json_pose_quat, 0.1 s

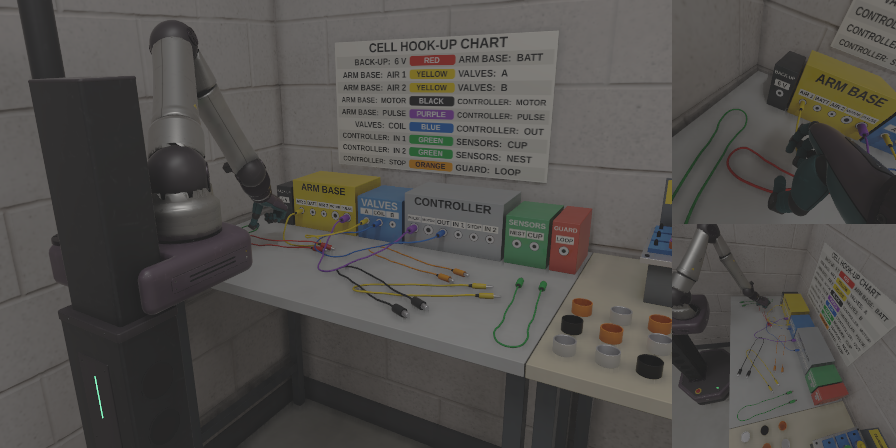R 528 229 50, 1 33 -94, 100 -4 0, 22, tips 17 21 107, 17 73 108, 6 44 74, -10 41 65, -22 39 59. Base. Camera -580 -785 509, 79 54 -29, 56 -83 -4
{"arm": {"position": [0.528, 0.229, 0.050], "rotation": [0.116, -0.709, -0.685, -0.123], "gripper": 0.022, "thumb": [0.017, 0.021, 0.107], "index": [0.017, 0.073, 0.108], "middle": [0.006, 0.044, 0.074], "ring": [-0.010, 0.041, 0.065], "little": [-0.022, 0.039, 0.059]}, "base": [0.000, 0.000, 0.000]}

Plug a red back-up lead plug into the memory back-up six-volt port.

{"arm": {"position": [0.530, 0.209, 0.008], "rotation": [0.131, -0.656, -0.734, -0.115], "gripper": 0.023, "thumb": [0.017, 0.021, 0.106], "ring": [-0.010, 0.041, 0.066], "little": [-0.021, 0.039, 0.059]}}
